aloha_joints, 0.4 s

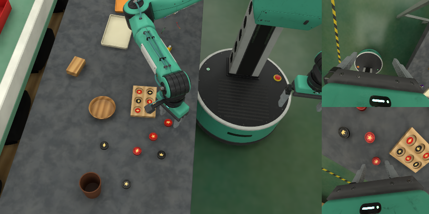R joints 70 59 -62 91 80 -100 69, 613 -430 45, 0 0 -100, -65 -76 0, 57. L joints 90 7 -64 79 84 -115 71, 603 -34 213, 0 0 -100, 0 -100 0, 110. Torso joints 518. Camera 1225 -471 1129, -51 0 -86, -10 99 7
[1.571, 0.115, -1.118, 1.374, 1.473, -2.015, 1.237, 1.00, 1.225, 1.038, -1.090, 1.594, 1.397, -1.744, 1.207, 0.52, 0.518]

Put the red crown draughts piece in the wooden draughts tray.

[1.571, 0.115, -1.118, 1.373, 1.473, -2.015, 1.237, 1.00, 1.215, 1.041, -1.091, 1.594, 1.393, -1.735, 1.205, 0.41, 0.518]
